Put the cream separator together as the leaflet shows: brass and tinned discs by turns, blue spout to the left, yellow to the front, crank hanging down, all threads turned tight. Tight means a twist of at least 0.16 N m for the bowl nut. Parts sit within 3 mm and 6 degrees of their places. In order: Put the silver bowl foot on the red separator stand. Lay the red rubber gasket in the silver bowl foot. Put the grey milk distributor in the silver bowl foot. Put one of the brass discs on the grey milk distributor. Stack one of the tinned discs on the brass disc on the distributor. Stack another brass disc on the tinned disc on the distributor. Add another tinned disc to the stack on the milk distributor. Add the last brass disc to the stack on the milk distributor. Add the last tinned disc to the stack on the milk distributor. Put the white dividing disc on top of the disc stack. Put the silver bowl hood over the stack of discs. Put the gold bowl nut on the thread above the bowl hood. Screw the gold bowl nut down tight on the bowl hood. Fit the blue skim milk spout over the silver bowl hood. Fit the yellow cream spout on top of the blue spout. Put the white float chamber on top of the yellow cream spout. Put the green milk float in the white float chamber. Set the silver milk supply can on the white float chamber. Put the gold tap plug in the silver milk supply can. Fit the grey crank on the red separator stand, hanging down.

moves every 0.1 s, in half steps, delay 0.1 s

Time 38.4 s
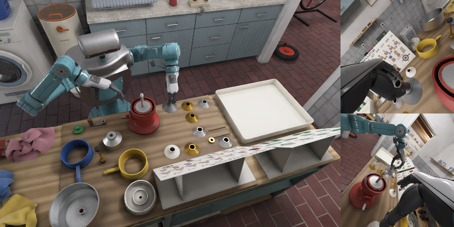C552 R435670401517598499598483495096t515488623i521606624m504606625e350675393 L504681413500600500482500598016t515471624i524439625m506440625e504671497

L433416511500528500500e447448482
L429424511500528500500e445450486
L419436513500518500500
L412452515
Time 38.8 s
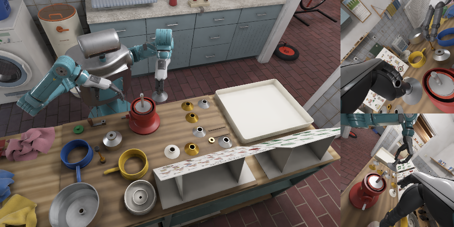C552 R435670401517598499598483495096t515488623i521606624m504606625e350674393 L490663415501600500502500600016t515471624i524439625m506440625e494661493

L411480512
L422504508
L450524503
L478530501
